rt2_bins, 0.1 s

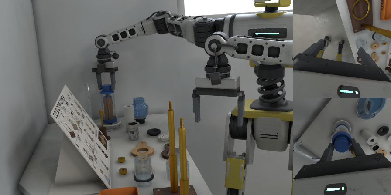R -31 -734 953, 0 0 -100, -13 99 0, 56. L 396 -77 988, 0 0 -100, 0 -100 0, 110. Base. Camera 1346 215 1307, -85 -46 -24, -46 89 -6

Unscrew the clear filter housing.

0 128 128 128 128 128 86 125 128 128 128 128 128 128 0 128 128 128
